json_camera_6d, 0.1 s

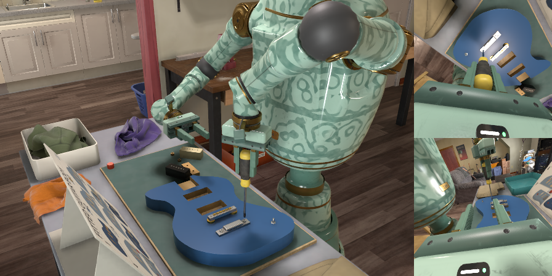R -25 -2 1197, 58 40 -71, -81 28 -51, 44. L 97 79 988, 3 90 44, -88 -19 44, 28. Base. Camera 733, -3 -90 -44
{"right": {"position": [-0.025, -0.002, 1.197], "rotation": [0.009, -0.871, -0.491, -0.813, 0.280, -0.511], "gripper": 0.044}, "left": {"position": [0.097, 0.079, 0.988], "rotation": [-0.483, 0.401, -0.778, -0.875, -0.192, 0.444], "gripper": 0.028}, "base": [0.000, 0.000, 0.000]}

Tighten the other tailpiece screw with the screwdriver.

{"right": {"position": [-0.025, -0.002, 1.197], "rotation": [0.011, -0.872, -0.489, -0.813, 0.277, -0.512], "gripper": 0.044}, "left": {"position": [0.097, 0.079, 0.988], "rotation": [-0.484, 0.401, -0.778, -0.875, -0.192, 0.445], "gripper": 0.018}, "base": [0.000, 0.000, 0.000]}
